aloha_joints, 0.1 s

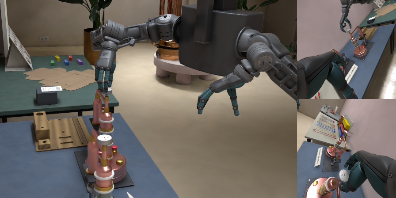R joints 65 51 -58 121 62 -76 32, 510 -129 389, 2 0 -100, 85 52 1, 51, tips 15 14 124, 24 79 126, 6 80 126, -10 40 66. L joints 4 57 16 131 89 -91 -18, 390 300 397, 0 0 -100, -58 82 0, 96, tips 15 12 123, 21 -106 124, 4 -106 125, -13 -107 122. Torso joints 412. Base. Camera 1390 920 851, -68 -64 -35, -70 71 5
[0.073, 1.001, 0.284, 2.286, 1.547, -1.580, -0.309, 1.00, 0.015, 0.012, 0.123, 0.021, -0.106, 0.124, 0.004, -0.106, 0.125, -0.013, -0.107, 0.122, 1.139, 0.890, -1.015, 2.104, 1.083, -1.326, 0.550, 0.53, 0.015, 0.014, 0.124, 0.024, 0.079, 0.126, 0.006, 0.080, 0.126, -0.010, 0.040, 0.066, 0.412, 0.000, 0.000, 0.000]

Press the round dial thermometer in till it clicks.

[0.073, 1.001, 0.285, 2.286, 1.547, -1.580, -0.309, 1.00, 0.015, 0.012, 0.123, 0.021, -0.106, 0.124, 0.004, -0.106, 0.125, -0.013, -0.107, 0.122, 1.162, 0.883, -1.000, 2.100, 1.108, -1.352, 0.548, 0.52, 0.015, 0.014, 0.124, 0.024, 0.079, 0.126, 0.006, 0.079, 0.126, -0.010, 0.040, 0.065, 0.412, 0.000, 0.000, 0.000]
